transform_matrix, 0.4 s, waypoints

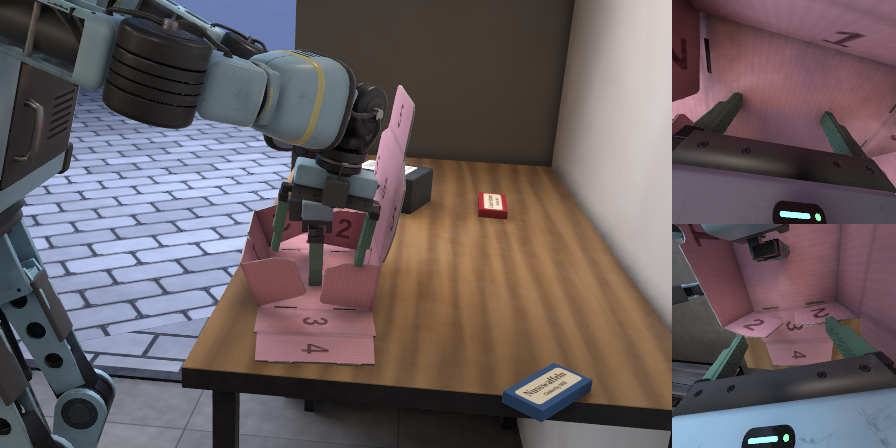R 496 -141 99, -18 -2 -98, 98 10 -18, 109. L 487 13 15, 1 0 -100, 5 -100 0, 110. Base. Camera 530 -1164 480, -1 95 -32, 100 3 5
right matrix: -0.103 0.978 -0.179 0.496 0.995 0.100 -0.021 -0.141 -0.002 -0.180 -0.984 0.099; gripper: 0.109
left matrix: 0.999 0.048 0.006 0.487 0.048 -0.999 0.000 0.013 0.006 0.000 -1.000 0.015; gripper: 0.110
base: 0.000 0.000 0.000

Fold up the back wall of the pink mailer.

right matrix: -0.133 0.970 -0.203 0.492 0.991 0.130 -0.027 -0.143 0.000 -0.205 -0.979 0.092
left matrix: 0.999 0.047 0.004 0.487 0.047 -0.999 0.000 0.013 0.004 0.000 -1.000 0.000
